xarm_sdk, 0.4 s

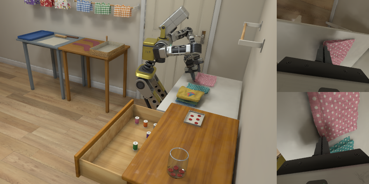R 361 -29 796, 37 2 -93, 92 -17 37, 2. L 399 184 797, 35 -15 -93, 92 -16 37, 2. Base. Camera 334 -2033 1644, -21 86 -46, 96 26 5
right.set_servo_cartesian([360.6, -28.6, 796.2, 158.5, -4.5, 81.5])
right.set_gripper_position(12)
left.set_servo_cartesian([399.4, 183.9, 797.1, 158.3, 4.6, 78.1])
left.set_gripper_position(17)
base.move(0.0, 0.0, 0.0)

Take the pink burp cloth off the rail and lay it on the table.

right.set_servo_cartesian([337.1, -24.8, 780.7, 160.0, -4.6, 81.5])
right.set_gripper_position(0)
left.set_servo_cartesian([376.3, 188.5, 781.3, 159.8, 4.7, 78.2])
left.set_gripper_position(0)
base.move(0.2, 0.0, 0.0)
